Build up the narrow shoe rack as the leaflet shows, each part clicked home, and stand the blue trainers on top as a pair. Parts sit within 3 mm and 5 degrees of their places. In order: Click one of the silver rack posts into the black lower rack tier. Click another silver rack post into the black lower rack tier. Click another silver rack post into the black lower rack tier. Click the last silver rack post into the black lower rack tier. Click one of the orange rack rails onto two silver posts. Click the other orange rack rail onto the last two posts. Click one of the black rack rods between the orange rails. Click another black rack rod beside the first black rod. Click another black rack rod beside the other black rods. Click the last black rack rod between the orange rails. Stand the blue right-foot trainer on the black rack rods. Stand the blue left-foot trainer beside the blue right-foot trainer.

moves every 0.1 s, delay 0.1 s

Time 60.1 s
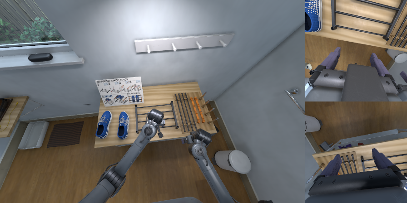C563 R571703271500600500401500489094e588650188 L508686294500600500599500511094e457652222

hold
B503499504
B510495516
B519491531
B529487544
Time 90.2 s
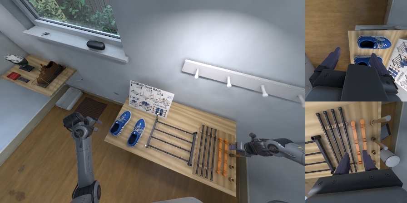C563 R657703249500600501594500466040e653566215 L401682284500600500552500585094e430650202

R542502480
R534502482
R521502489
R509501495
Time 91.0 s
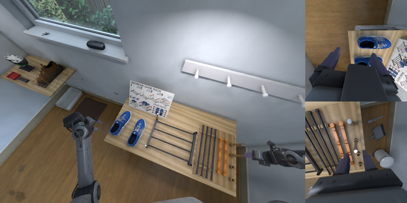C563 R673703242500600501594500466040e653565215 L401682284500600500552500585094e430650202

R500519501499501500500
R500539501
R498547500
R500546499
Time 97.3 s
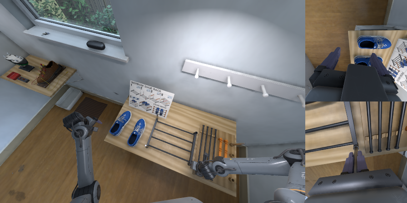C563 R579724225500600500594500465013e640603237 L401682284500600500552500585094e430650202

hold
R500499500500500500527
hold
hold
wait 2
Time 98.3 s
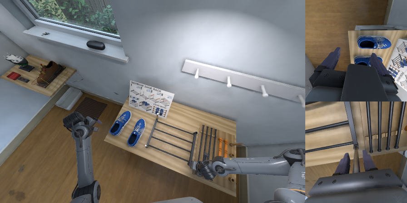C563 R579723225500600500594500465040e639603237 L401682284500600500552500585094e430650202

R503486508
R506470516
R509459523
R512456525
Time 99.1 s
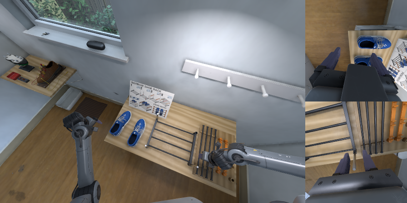C563 R595698242500600500594500465040e651577226 L401682284500600500552500585094e430650202

R553498515
R554500514
R554501513
R553502513
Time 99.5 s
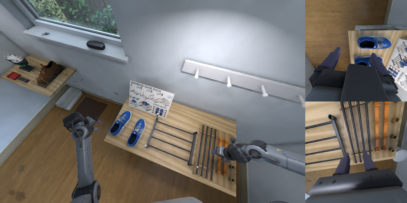C563 R619698248500600500594500465040e652568217 L401682284500600500552500585094e430650202

R553503513e501495491 Le500500500
R553504513
R553504514500499500500
R553504513
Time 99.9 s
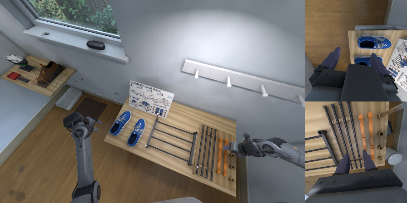C563 R643700254500600500594500466040e653566215 L401682284500600500552500585094e430650202

R553505513
R553505513
R552505514
R550505513
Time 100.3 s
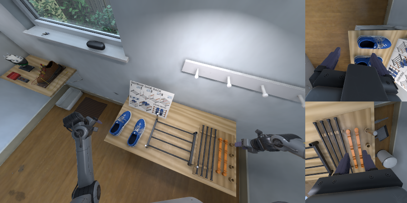C563 R669702261499600500594501466040e652570220 L401682284500600500552500585094e430650202

R542505510
R532504508
R518502504
R506500501
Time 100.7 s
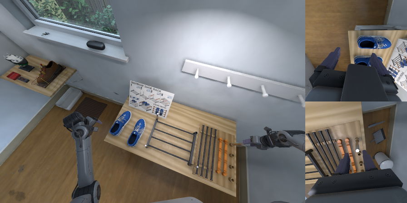C563 R680703264499600500594500466040e651575225 L401682284500600500552500585094e430650202

hold
hold
R500519500
R500539500
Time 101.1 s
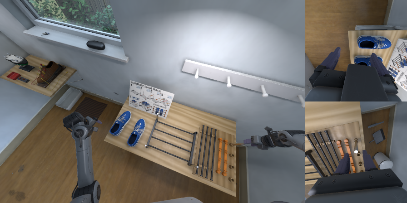C563 R681706264500600500594500466040e650578227 L401682284500600500552500585094e430650202

R498548500
R499546500e484539522
R500540500
R500532501
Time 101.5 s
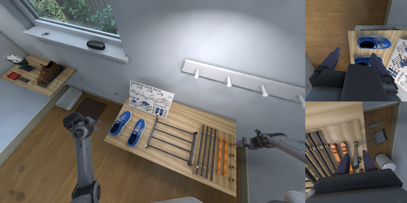C563 R680726264499600500594501466040e643595236 L401682284500600500552500585094e430650202

R500518499
R500505499
hold
hold
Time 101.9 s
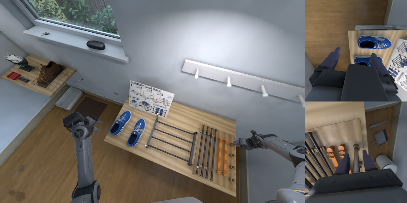C563 R680731264500600500594500466040e641600237 L401682284500600500552500585094e430650202

R500500500500500500460
hold
hold
hold
hold
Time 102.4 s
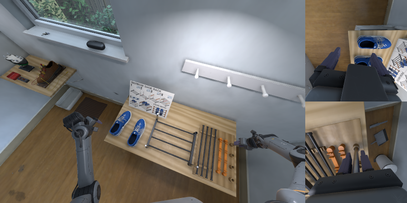C563 R680731264500600500594500466014e641600237 L401682284500600500552500585094e430650202

hold
R500497500
R500482501
R499465501
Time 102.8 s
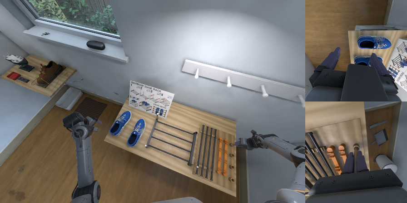C563 R680726264500600500594500466013e643596236 L401682284500600500552500585094e430650202

R493455503
R483456505
R468469509
R455483514
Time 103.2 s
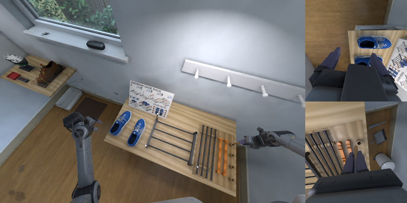C563 R673710266500600500594500466013e650579228 L401682284500600500552500585094e430650202

R448494517
R448499517
R448501516
R448501516
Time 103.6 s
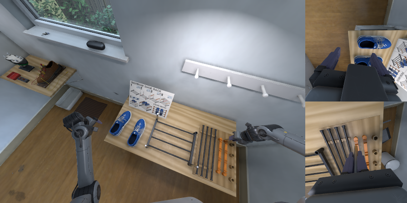C563 R647708274500600500594500466013e650578229 L401682284500600500552500585094e430650202

R448502516
R449502516
R449501517e492510519
R449501517e490511522
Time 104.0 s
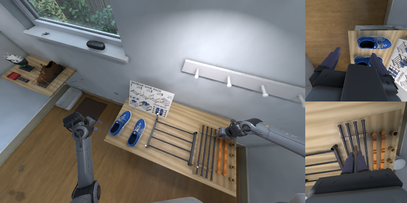C563 R624709281500600500594500466013e647582236 L401682284500600500552500585094e430650202

R449501516e488512524
R452501514
R460501512
R471501509
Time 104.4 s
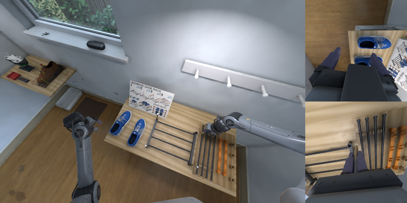C563 R605710287500600500594500466013e641588246 L401682284500600500552500585094e430650202

R485500505
R495500502
hold
hold
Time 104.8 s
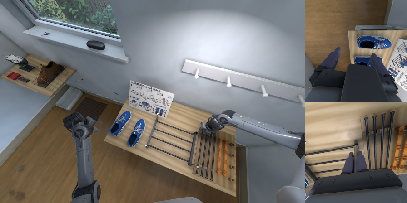C563 R602710288500600500594500466013e640589248 L401682284500600500552500585094e430650202

R500511500
R500521499
R500522499
R501518500
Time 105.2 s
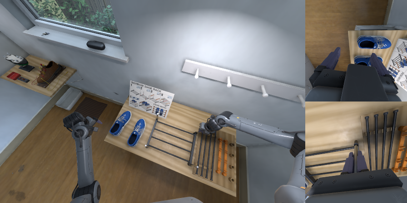C563 R602718288500600500594500466013e637593250 L401682284500600500552500585094e430650202

R501514500
R500513500
R500515500
R500516500
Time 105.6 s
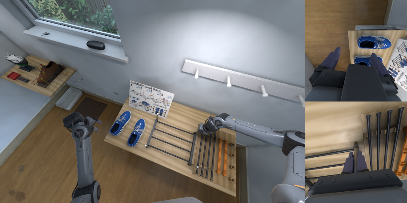C563 R602723288500600500594500466013e635597251 L401682284500600500552500585094e430650202

R500513500
R500512500
hold
R500511499
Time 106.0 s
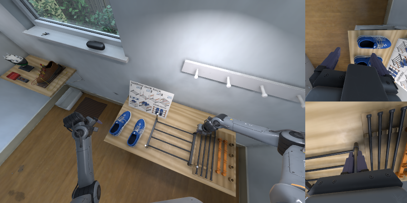C563 R602725288500600499594500466013e634598252 L401683284500600500552500585094e430650202

R500505499
R500498499
R500497500
hold
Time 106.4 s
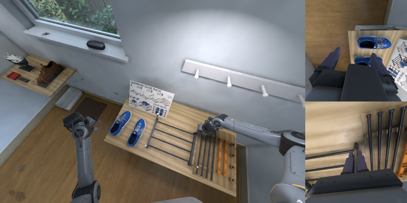C563 R602724288500600500594500466013e635597251 L401682284500600500552500585094e430650202

hold
R500498500500500500500
hold
R501499500500500500521
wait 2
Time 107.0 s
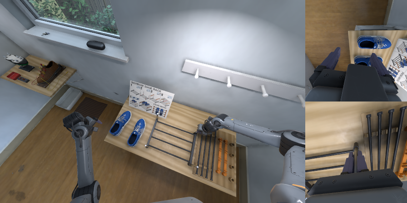C563 R602724288500600500594500466013e635597251 L401682284500600500552500585094e430650202

hold
hold
R499500500
R499497500
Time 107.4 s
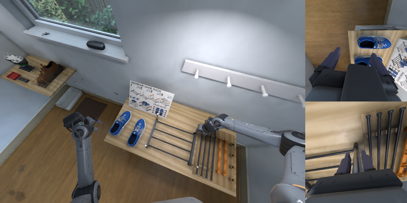C563 R602724288500600500594500466034e635597251 L401682284500600500552500585094e430650202

R500483500
R501468500
R502457500
R504454497
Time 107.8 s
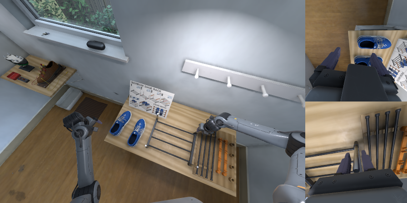C563 R603714288500600500594500466034e640590248 L401682284500600500552500585094e430650202

R515462487
R526473476
R534486469
R537497467
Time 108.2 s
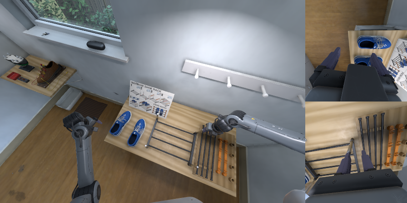C563 R611699280500600500594500466034e648580235 L401682284500600500552500585094e430650202

R537506467
R536513468
R535519469
R534523470
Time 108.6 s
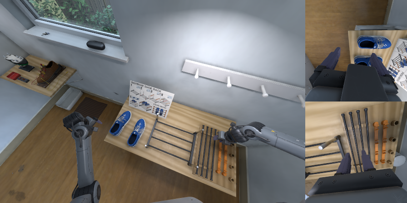C563 R627702266500600500594500466034e651574225 L401682284500600500552500585094e430650202

R533525472
R533527472
R531529473
R529530474
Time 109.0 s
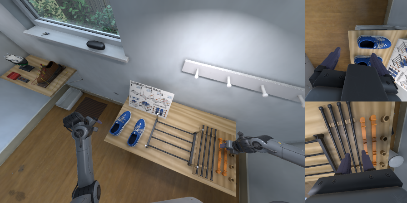C563 R642714254500600500594500466034e651576224 L401682284500600500552500585094e430650202

R528531475
R527529476
R522524481e495518508
R516518486e495514508
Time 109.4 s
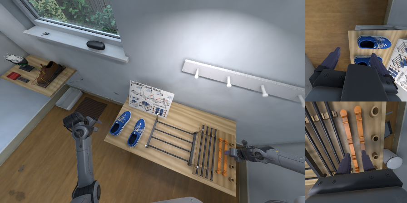C563 R654727243500600500594500466034e649584227 L401682284500600500552500585094e430650202

R508510494
hold
hold
hold
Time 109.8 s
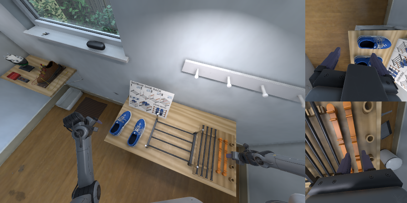C563 R657731240500600500594500466034e648587228 L401682284500600500552500585094e430650202

R500520501
R500539501
R497542500
R499534500
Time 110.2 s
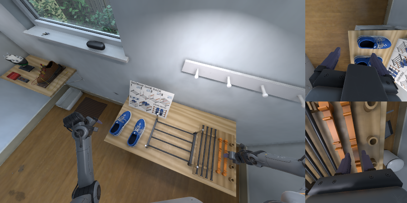C563 R657746240500600500594500466034e643600232 L401682284500600500552500585094e430650202

R501519500
R500506500
hold
hold
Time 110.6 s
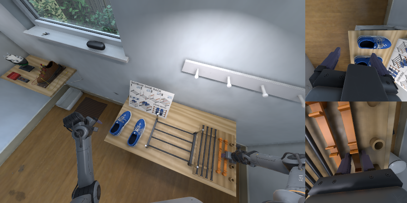C563 R657749240500600500594500466034e640605233 L401682284500600500552500585094e430650202

R500500500500500500466
hold
hold
hold
hold
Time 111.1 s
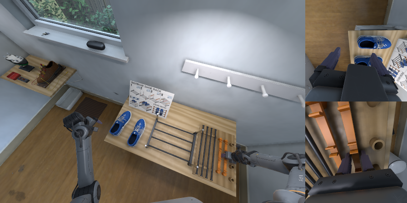C563 R657749240500600500594500466017e640605233 L401682284500600500552500585094e430650202

hold
R500496500
R500481500
R501464500
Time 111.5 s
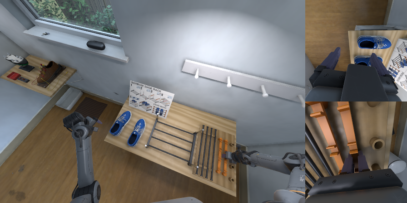C563 R657745240500600500594500466017e642601232 L401682284500600500552500585094e430650202

R501452501
R497447501
R490446502
R484448505
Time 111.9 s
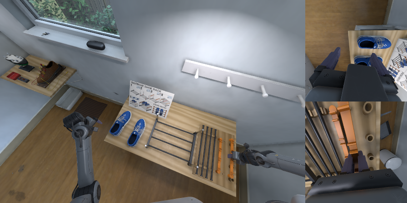C563 R655723241501600500594499466017e651579224 L401682284500600500552500585094e430650202

R477453508
R470457510
R462464513
R457471514
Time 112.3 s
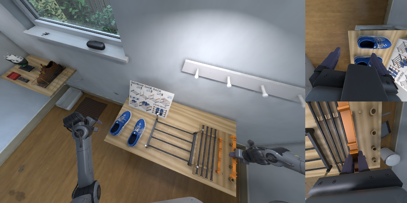C563 R642703245501600500594500466017e653565214 L401682284500600500552500585094e430650202

R452478516e501500498
R450484517e500508505
R448490517
R448494517
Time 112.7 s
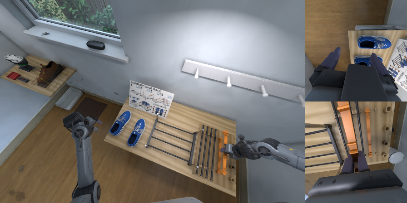C563 R620695252500600500594500466017e653567217 L401682284500600500552500585094e430650202

R447498517
R448500517
R447501518
R448501518
